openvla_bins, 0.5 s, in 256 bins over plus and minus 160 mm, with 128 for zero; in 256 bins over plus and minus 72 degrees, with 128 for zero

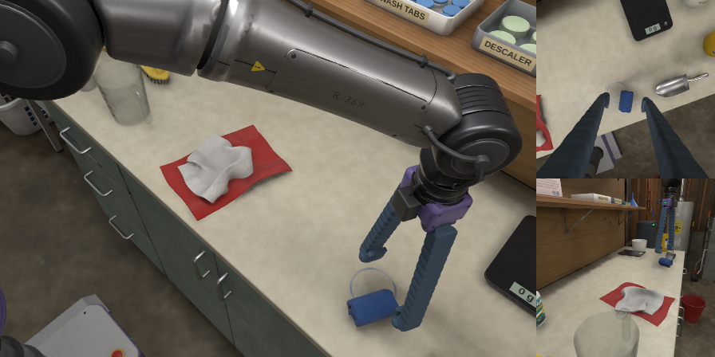R 219 190 806, 1 60 80, 31 76 -57, 107. Camera 882, -1 -60 -80

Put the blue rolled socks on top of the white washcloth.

123 136 135 128 128 129 139
